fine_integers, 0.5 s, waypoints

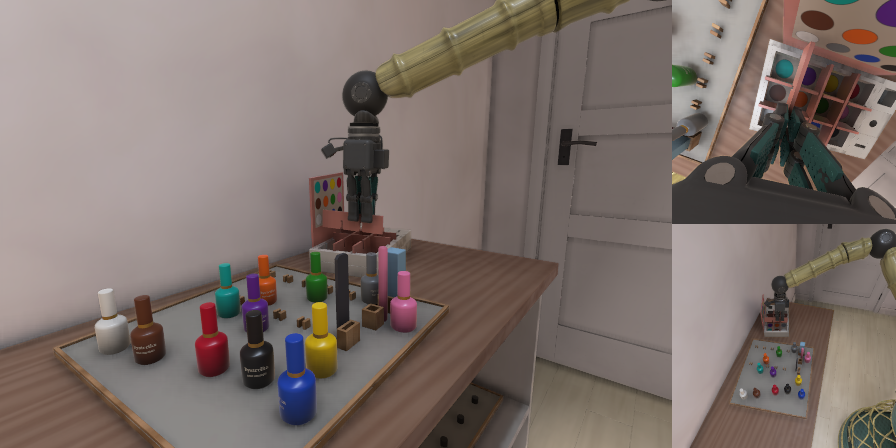R 715 -569 120, 4 0 -100, 0 -100 0, 3. Camera 433 110 256, 44 -87 -21, -90 -44 -3
71508,-56870,12030,-31396,10,-695,334

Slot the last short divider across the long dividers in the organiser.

71557,-57268,10937,-31455,83,-752,1
